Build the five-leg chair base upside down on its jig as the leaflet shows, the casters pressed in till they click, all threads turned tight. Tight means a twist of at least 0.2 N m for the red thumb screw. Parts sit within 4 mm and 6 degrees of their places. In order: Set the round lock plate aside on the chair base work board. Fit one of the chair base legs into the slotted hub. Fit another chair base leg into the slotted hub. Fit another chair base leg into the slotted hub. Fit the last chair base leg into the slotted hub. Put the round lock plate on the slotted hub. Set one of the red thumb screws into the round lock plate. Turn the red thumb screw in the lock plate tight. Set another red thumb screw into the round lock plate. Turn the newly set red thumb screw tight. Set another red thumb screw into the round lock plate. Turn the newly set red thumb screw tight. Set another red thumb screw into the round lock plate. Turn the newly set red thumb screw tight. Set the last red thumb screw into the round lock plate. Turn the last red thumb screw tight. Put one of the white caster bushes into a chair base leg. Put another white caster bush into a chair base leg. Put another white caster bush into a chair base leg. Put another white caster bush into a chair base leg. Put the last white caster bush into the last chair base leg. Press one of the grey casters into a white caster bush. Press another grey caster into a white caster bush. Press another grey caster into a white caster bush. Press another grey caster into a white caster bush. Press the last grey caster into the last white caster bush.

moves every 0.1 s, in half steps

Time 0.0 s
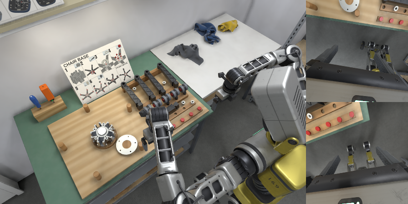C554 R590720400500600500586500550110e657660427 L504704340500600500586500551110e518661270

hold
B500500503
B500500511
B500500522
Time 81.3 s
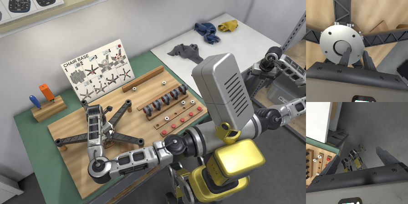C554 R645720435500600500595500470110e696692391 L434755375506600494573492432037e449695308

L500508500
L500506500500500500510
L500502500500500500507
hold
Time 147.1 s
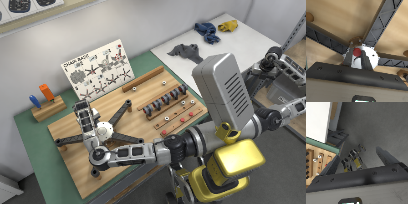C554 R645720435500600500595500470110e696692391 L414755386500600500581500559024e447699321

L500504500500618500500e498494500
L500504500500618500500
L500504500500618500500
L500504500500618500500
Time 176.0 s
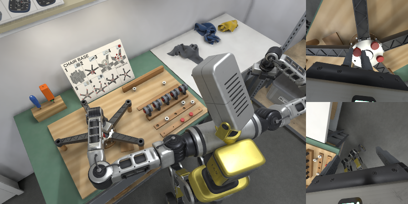C554 R645720435500600500595500470110e696692391 L433751372500600500409500541024e451691302

L500512500
L502514500
L502514500
L500512500
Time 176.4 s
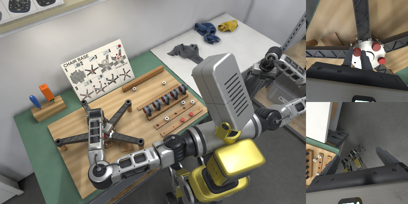C554 R645720435500600500595500470110e696692391 L434754372500600500409500541024e451691302

hold
L500502500
L500502500
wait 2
L500500500500500500490
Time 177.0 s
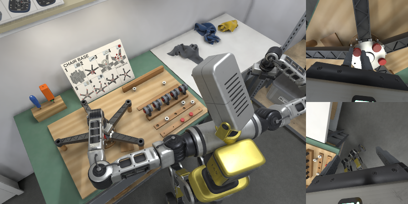C554 R645720435500600500595500470110e696692391 L434754372500600500409500541024e451691302

L500500500500504500500
L500502500500528500500
L500504500500560500500
L500506500500588500500
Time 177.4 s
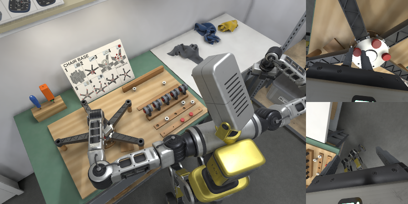C554 R645720435500600500595500470110e696692391 L434755372500600500420500561024e451691303

L498506500500606500500
L498502502500616500500
L498504502500618500500
L498504502500616500500
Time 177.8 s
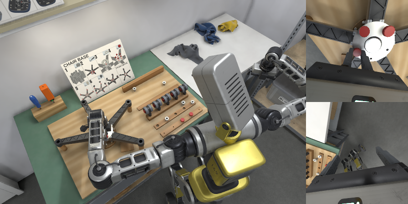C554 R645720435499600500595500470110e696692391 L434755372500600500504500600024e451691303

L498504502500616500500
L498504502500618500500
L498504502500618500500
L498504502500618500500
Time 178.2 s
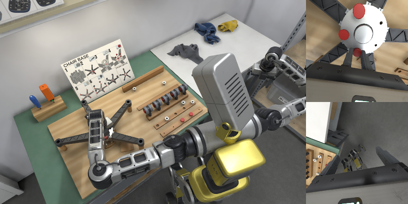C554 R645720435499600500595500470110e696692391 L434755372500600500581500559024e451690303

L498504504500618500500e498506500
L498504504500618500500
L500504504502618500500
L500504504502616500500
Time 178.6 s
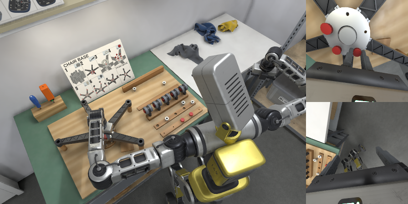C554 R645720435499600500595500470110e696692391 L434755372500600500597500474024e451691302

L500504504500616500500
L500504504500618500500
L500504504500618500500
L500502502500618500500
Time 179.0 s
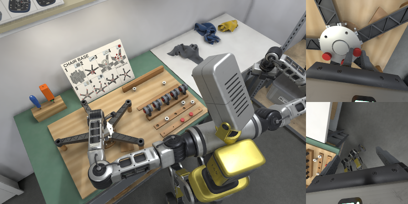C554 R645720435500600500595500470110e696692391 L433755372500600500540500408024e451691303

L502502502500618500500
L502500502500618500500e498506500
L502500502500618500500
L502498502500618500500
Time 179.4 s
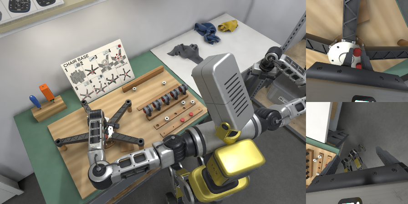C554 R645720435500600500595500470110e696692391 L433755372500600500453500412024e451691302

L500498502500612500500
L500498500500586500500
L500498500500558500500
L500498500500530500500
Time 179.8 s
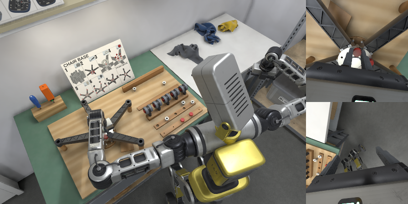C554 R645720435500600500595500470110e696692391 L433755372500600500413500451024e451691303

hold
hold
L500498500500500500510
L500496500500500500508
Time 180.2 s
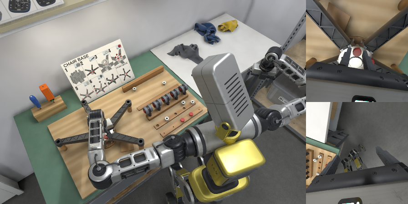C554 R645720435500600500595500470110e696692391 L433755372500600500412500453033e451691303

hold
hold
L500500500500494500500
L500500500500470500500
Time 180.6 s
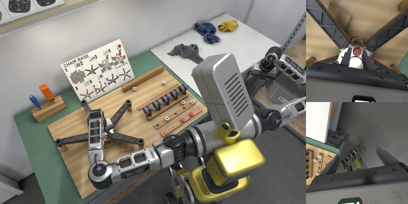C554 R645720435500600500595500470110e696692391 L433755372500600500414500448032e451691302

L500500500500442500500
L500500500500412500500
L500500500500392500500
L500500500500384500500
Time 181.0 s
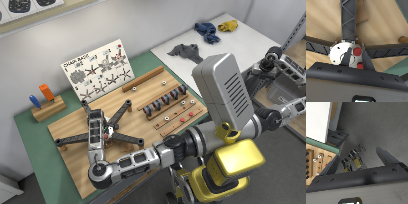C554 R645720435500600500595500470110e696692391 L433755372500600500468500405032e451691303

L500500500500384500500
L500500500500384500500e498506500
L500500500500382498500
L500500500500382500500
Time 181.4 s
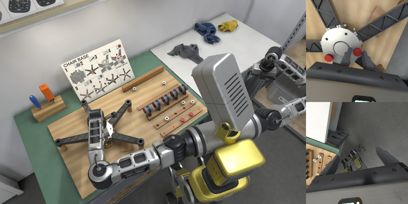C554 R645720435500600500595500470110e696692391 L433755372500600500554500416032e451691302

L500502500500382500500
L500500500500384500500
L500500500500384500500
L500500500500382500500
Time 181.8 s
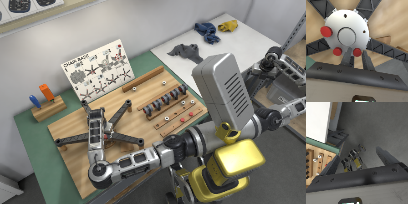C554 R645720435500600500595500470110e696692391 L433755372500600500599500489032e451691303

L500500500500382500500
L500500500500384498500
L500500500500384498500
L500500500500382500500e498506498
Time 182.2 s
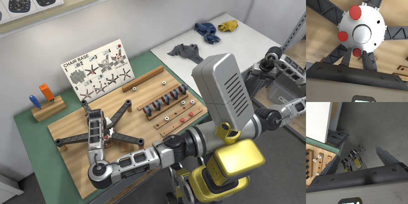C554 R645720435500600500595500470110e696692391 L433755372500600500571500571032e451690303

L500500500500382500500
L502500500500384500500
L502500500500388500500
L500500500500412500500
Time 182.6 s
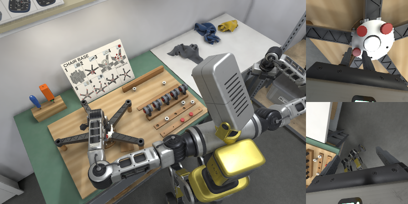C554 R645720435500600500595500470110e696692391 L434755372500600500493500600032e451691303

L500500500500442500468
L500500500500470500500
hold
hold
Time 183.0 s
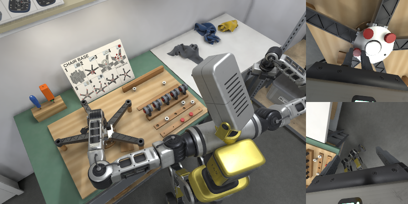C554 R645720435500600500595500470110e696692391 L434755372500600500474500597024e451691303

L500500502500506500500
L500500502500530500500
L500502502500560500500
L500502502500590500500
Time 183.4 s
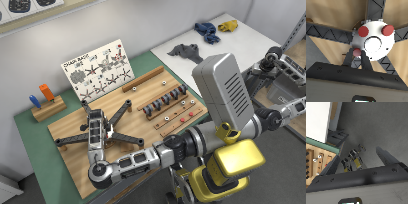C554 R645720435500600500595500470110e696692391 L434755372500600500506500600024e451691303

L500504502500610500500
L500504502500616500500
L500504502500618500500
L500504502500618500500
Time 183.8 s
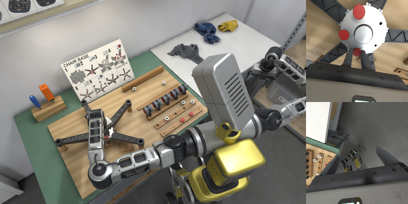C554 R645720435500600500595500470110e696692391 L434755372500600500573500568024e451691303

L500504502500618500500e498506500
L500504502500620500500
L500504502500620500500
L500504502500620500500
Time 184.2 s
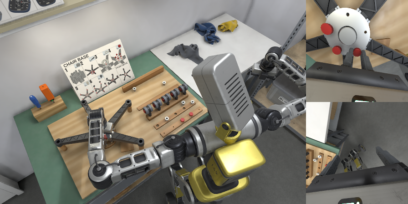C554 R645720435500600500595500470110e696692391 L434755372500600500597500474024e451691303

L500504502500618500500
L500504502500618500500
L500504502500620500500
L500504502500620500500
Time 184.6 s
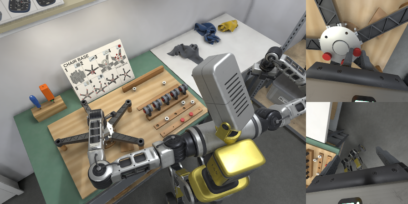C554 R645720435500600500595500470110e696692391 L434755372500600500540500408024e451691303

L500504502500618500500
L500502502500618500500
L500502502500620500500e498506498
L500502502500620500500
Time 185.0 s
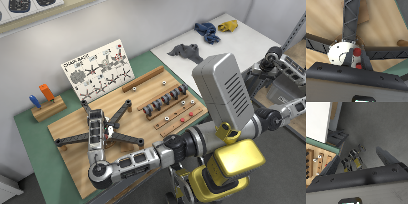C554 R645720435500600500595500470110e696692391 L434755372500600500454500411024e451691303

L500500502500614500500
L500500502500588500500
L500500502500558500500
L500500502500530500500
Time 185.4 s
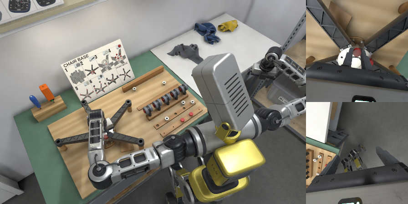C554 R645720435500600500595500470110e696692391 L434755372500600500413500451024e451691303

hold
hold
L500500502500502500510
L500500502500502500508
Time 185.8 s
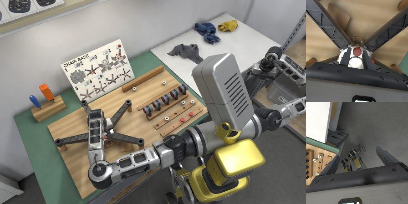C554 R645720435500600500595500470110e696692391 L434755372500600500412500453034e451691303

L500500500500500500500
hold
L500500500500494500500
L500500500500470500500
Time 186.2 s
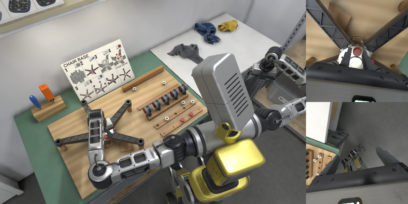C554 R645720435500600500595500470110e696692391 L434755372500600500414500449032e451691303

L500500500500440500500
L500500500500412500500
L500500500500394500500
L500500500500386500500
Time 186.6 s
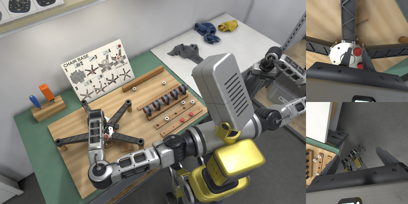C554 R645720435500600500595500470110e696692391 L434755372500600500467500405032e451691303

L500500500500382500500
L500500500500382500500
L500500500500382500500e498506500
L500500498500382500500
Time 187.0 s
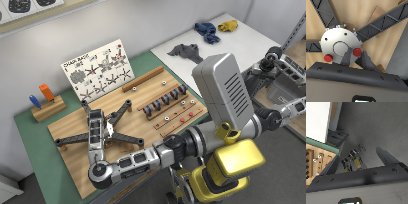C554 R645720435500600500595500470110e696692391 L434755372500600500554500416032e451691303

L500500500500384500500
L500500500500384500500
L500500500500382498500
L500500500500382498500
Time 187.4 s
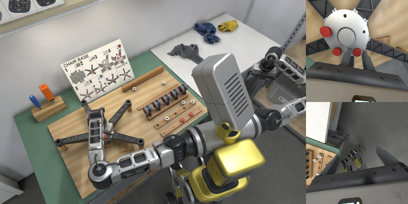C554 R645720435500600500595500470110e696692391 L434755372500600500599500490032e451691302

L500500500500384500500
L500500500500384500500
L500500500500382500500
L500500500500382500500
